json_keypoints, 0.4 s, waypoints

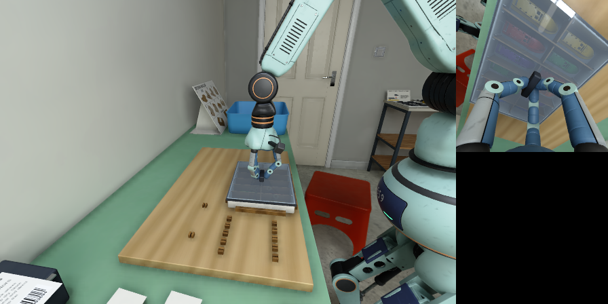R 413 21 871, -2 0 -100, 100 6 -2, 10, tips 0 -14 145, 8 9 144, -9 9 144. Base. Camera 377 592 1181, 21 -90 -39, -97 -22 -2
{"arm": {"points": [415.7, 20.7, 991.3, 398.5, 20.2, 871.6, 428.2, 21.9, 871.0], "thumb": [0.0, -14.0, 145.4], "index": [7.7, 9.2, 143.9], "middle": [-8.8, 9.0, 144.2]}, "base": [0.0, 0.0, 0.000]}

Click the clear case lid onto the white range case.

{"arm": {"points": [415.8, 20.8, 989.1, 393.7, 20.1, 869.4, 433.9, 22.3, 868.8], "thumb": [0.0, 13.0, 128.9], "index": [-18.6, -10.1, 120.5], "middle": [17.8, -10.3, 120.7]}, "base": [-0.1, -0.2, 0.000]}
